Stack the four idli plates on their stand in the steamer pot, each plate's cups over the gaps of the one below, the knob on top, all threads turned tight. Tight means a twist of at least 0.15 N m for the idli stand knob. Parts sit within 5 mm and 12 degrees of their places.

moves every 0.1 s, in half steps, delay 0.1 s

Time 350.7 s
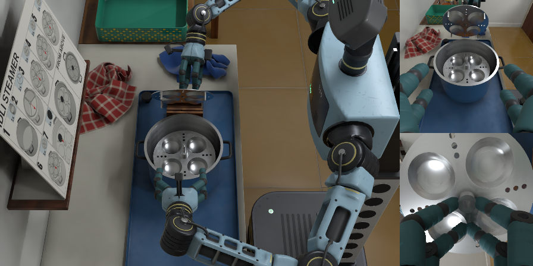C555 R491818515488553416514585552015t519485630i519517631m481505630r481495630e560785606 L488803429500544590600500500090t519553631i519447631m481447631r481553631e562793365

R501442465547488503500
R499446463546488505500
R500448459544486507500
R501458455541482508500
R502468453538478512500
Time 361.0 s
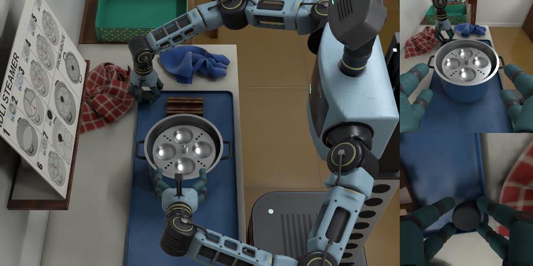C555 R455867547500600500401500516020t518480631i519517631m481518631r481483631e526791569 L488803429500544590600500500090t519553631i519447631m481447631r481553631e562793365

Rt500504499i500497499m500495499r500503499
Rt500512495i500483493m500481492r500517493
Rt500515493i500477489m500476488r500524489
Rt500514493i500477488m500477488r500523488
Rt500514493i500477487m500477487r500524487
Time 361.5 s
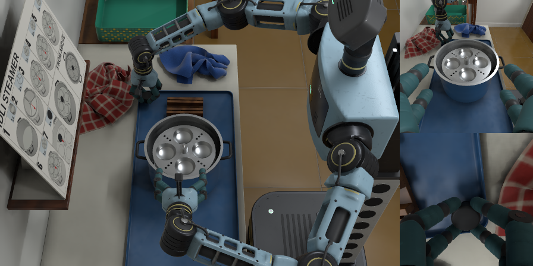C555 R455867547500600500401500516009t519487629i519512629m481512630r481487630e526791568 L488803429500544590600500500090t519553631i519447631m481447631r481553631e562793365

Rt500514493i500476487m500476487r500524486
Rt499515493i500474485m500475485r500526485
Rt499512495i500477488m500477488r500524487
Ri500477487m500477487
R504488501t499513494
R504468501
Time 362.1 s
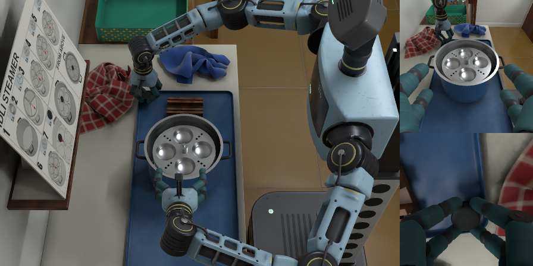C555 R455867547500600500401500516008t519488629i519512629m481511629r481487630e526791569 L488803429500544590600500500090t519553631i519447631m481447631r481553631e562793365

R504440501500496500500
R501412502500490500500
R502388500500482500500t499514494i500475486m500475486r500526485
R501374502500476500500t499516492i500472483m500473483r500529482
R504366501500472500500
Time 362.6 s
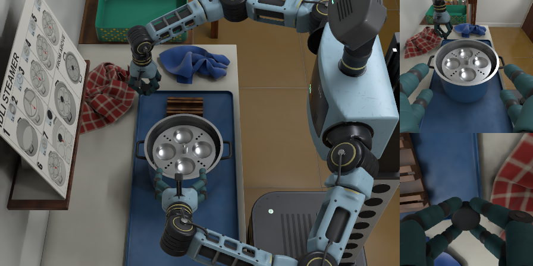C555 R455849547499600500400499508007t519488628i519512629m481511629r481488629e527782573 L488803429500544590600500500090t519553631i519447631m481447631r481553631e562793365

R504364501500470500500t499515493
R509368488500466498500e501442496
R516374471500464498500e500442490
R529396443500462498500
R542426416500462498500
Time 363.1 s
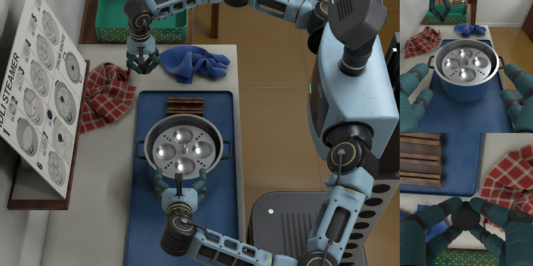C555 R456824544499600500401499486007t519488628i519511629m481511629r481488629e528770574 L488803429500544590600500500090t519553631i519447631m481447631r481553631e562793365

R553458394500464498500
R558480383500466498500
R561494379498468500500
R562498377498468500500
R562500377498468500500
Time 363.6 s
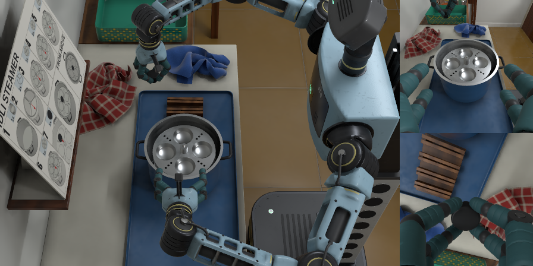C555 R468817519499600500409499460007t519488628i519511629m481511629r481488629e526767570 L488803429500544590600500500090t519553631i519447631m481447631r481553631e562793365

R562500377499468498500
R562500377499468498500
R559500379499468498500
R559500381498468500500e485492428
R558502385498470500500
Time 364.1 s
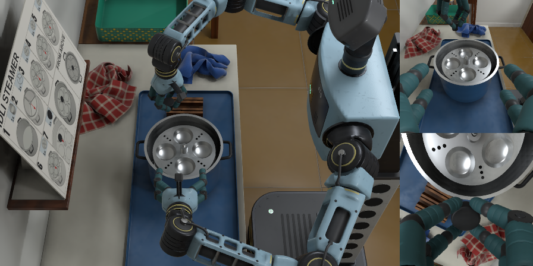C555 R480817493500600500421500439007t519488628i519511629m481511629r481488629e522767557 L488803429500544590600500500090t519553631i519447631m481447631r481553631e562793365

R552510400498474500500
R542526424498480500500
R526540453498486500500
R514546477i501472483m501473484r501529482
R506538493i501472483m501473484r501529482
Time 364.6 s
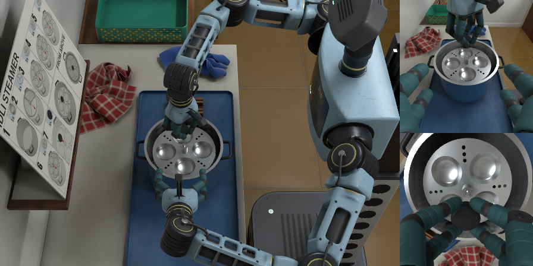C555 R488823477500600500430500429007t519488628i519511629m481511629r481488629e521769547 L488803429500544590600500500090t519553631i519447631m481447631r481553631e562793365

R504522499i501472483m501473484r501529482
R504508501500500502500i501472483m501473484r501529482
Ri501472483m501473484r501529482
Ri501472483m501473484r501529482
Ri501472483m501473484r501529482
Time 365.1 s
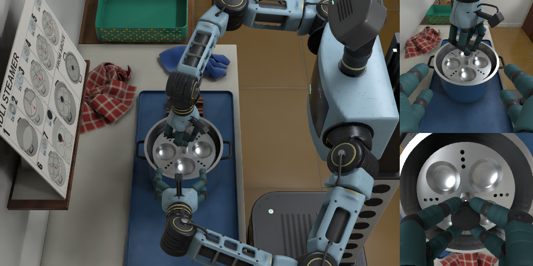C555 R488826477500600500430500428007t519488628i519511629m481511629r481488629e521770547 L488803429500544590600500500090t519553631i519447631m481447631r481553631e562793365

Ri501472483m501473484r501529482
R501504504t498514494i501472483m502473484r501529482
R500512506i502472483m502473484r502529482
R500518506i502472483m502473484r502529482
R501518504i502473483m502473484r502529482
R501518502i502473483m502474484r502528482
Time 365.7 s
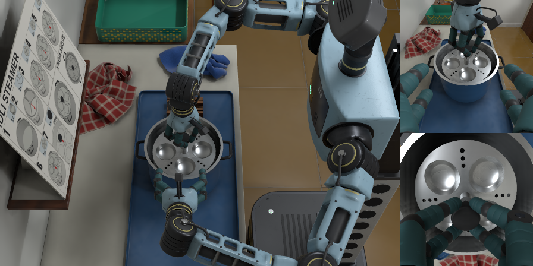C555 R488829477500600500430500428007t519487629i519511629m481511629r481488629e520771547 L488803429500544590600500500090t519553631i519447631m481447631r481553631e562793365

R503516503i502474484m502474485r502528483
Ri502474484m502474485r502528483
R503506503i502474484m502474485r502528483
Rt499514494i502474484m502474485r502528483
Ri502474484m502474485r502528483
Ri502474484m502474485r502528483
Ri502474484m502474485r502528483
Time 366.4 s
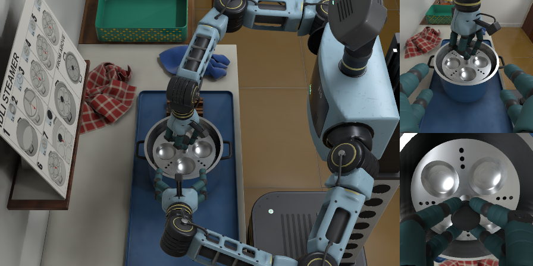C555 R488830477500600500430500428007t519487629i519511629m481511629r481488629e520772547 L488803429500544590600500500090t519553631i519447631m481447631r481553631e562793365

R501500502500526500500i502474484m502474485r502528483
R501502502498572500500i502474484m502474485r502528483
R501502502498614500500i502474484m502474485r502528483
R501502502498636500500i502474484m502474485r502528483
R503502503500644500500i502474484m502474484r502528482
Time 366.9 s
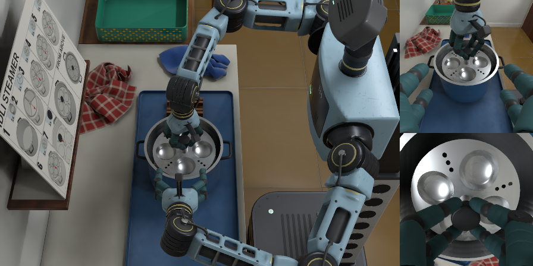C555 R488830477500600500404500473007t519487629i519511629m481511629r481488629e520772547 L488803429500544590600500500090t519553631i519447631m481447631r481553631e562793365

R503502503500646500500i502474484m502474484r502528482
R503502503500646500500i502474484m502474485r502528483
R503502503500646502500i502473484m502474484r502528482
R503502503500646502500i502473484m502474484r502528482e500492498
R504502501500648502500i502473483m502474484r502528482
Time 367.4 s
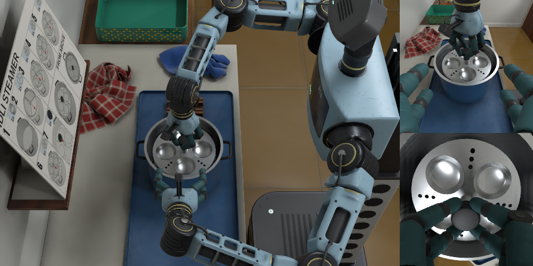C555 R488831477500600500430500572007t519487629i519511629m481511629r481488629e520771547 L488803429500544590600500500090t519553631i519447631m481447631r481553631e562793365

R504502501500648500500i502473483m502474484r502528482
R502502500500646500500i502473483m502473484r502529482
R502502500500646500500i502473483m502473484r502529482
R502502500500646502500i502473483m502473484r502529482e502488499
R502502500500646502500i502473483m502473484r502529482
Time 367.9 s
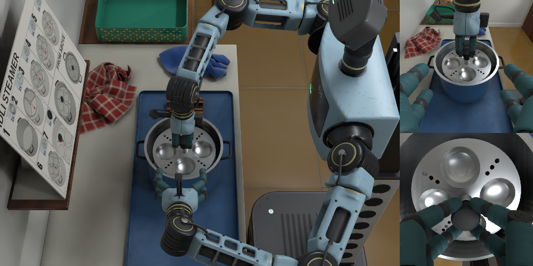C555 R488831477500600500530500595007t519487629i519511629m481511629r481488629e521769547 L488803429500544590600500500090t519553631i519447631m481447631r481553631e562793365

R502502500500646500500i502473483m502473484r502529482
R502502500500646500500i502473483m502473484r502529482
R502502500500648500500i502473483m502473484r502529482
R502502500500648500500i502473483m502473484r502529482
R500502500500648500500i502473483m502473484r502529482
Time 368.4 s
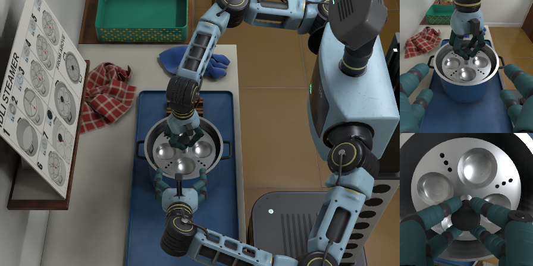C555 R488831477500600500598500519007t519487629i519511629m481511629r481488629e521766546 L488803429500544590600500500090t519553631i519447631m481447631r481553631e562793365

R500502502500646500500i502473483m502473484r502529482
R500502502500646500500i502473483m502473484r502529482
R500502502500646500500i502473483m502473484r502529482e502484490
R500502502500646500500i502473483m502473484r502529482
R500500502500646500500i502473483m502473484r502529482
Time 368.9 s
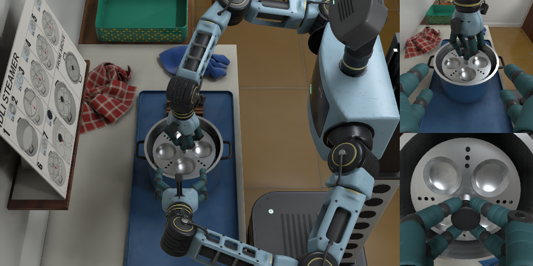C555 R488831477500600500556500417007t519487629i519511629m481511629r481488629e522763545 L488803429500544590600500500090t519553631i519447631m481447631r481553631e562793365

R501498502500646500500i502473483m502473484r502529482
R501496502500622500500i502473483m502473484r502529482
R501496502500576500500i502473483m503473484r502529482
Ri503473483m503473484r502529482
Rt498514494i503473483m503474484r502529482
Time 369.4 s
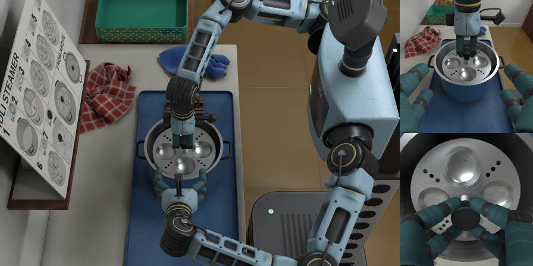C555 R488831477500600500493500400007t519487629i519511629m481511629r481488629e522761545 L488803429500544590600500500090t519553631i519447631m481447631r481553631e562793365

Ri503473483m503474484r503529482
Ri503473483m503474484r503529482
Rt499511496i502479489m502480489r502522488
Rt500504499i501492497m501493497r501508497
Rt500499500i500501500m500501500r500499500
Rt500497500i500503500m500503500r500497500
Rt500496500i500504500m500504500r500496500
hold
